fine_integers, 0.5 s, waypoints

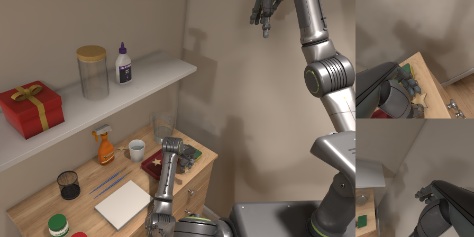R 709 -13 1571, 0 0 -100, 100 0 0, 114, tips 18 -13 147, 25 124 148, 5 125 149, -15 125 145, -33 123 122. L 683 189 872, 0 0 -100, -78 62 0, 26, tips 17 -32 149, 29 -75 150, 8 -78 149, -12 -49 70, -25 -48 63. Camera -246 383 1885, 79 -11 -60, -8 -99 8
70909,-1271,157123,22213,22214,-43,11420,1774,-1266,14698,2510,12408,14843,469,12464,14913,-1493,12508,14473,-3344,12295,12239,68328,18868,87211,-13634,28293,-61,2648,1742,-3230,14864,2866,-7475,14953,783,-7840,14949,-1180,-4885,7003,-2540,-4788,6279

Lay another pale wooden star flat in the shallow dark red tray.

71001,-1261,157084,22214,22216,-24,11420,1773,-1264,14699,2510,12406,14843,469,12463,14914,-1494,12507,14473,-3344,12294,12240,68322,19048,88674,-13773,28272,4,1196,1936,-4699,14531,2744,-6881,14792,766,-7113,14718,-1174,-5044,6634,-2542,-4889,6148
